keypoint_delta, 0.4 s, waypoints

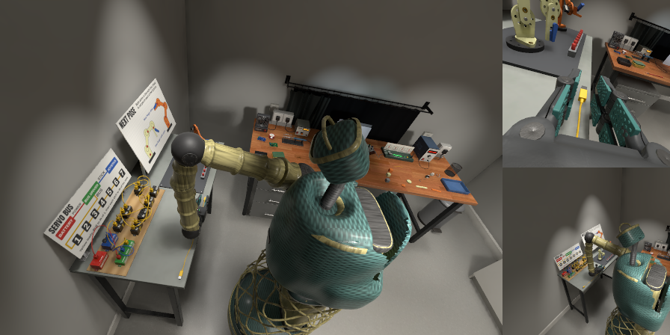R -104 1100 814, 11 26 96, 99 0 -11, 27. Base. Camera 1140, 10 70 71, 99 -15 0

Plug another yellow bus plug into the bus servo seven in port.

R504504518501500501501500500 B500500500
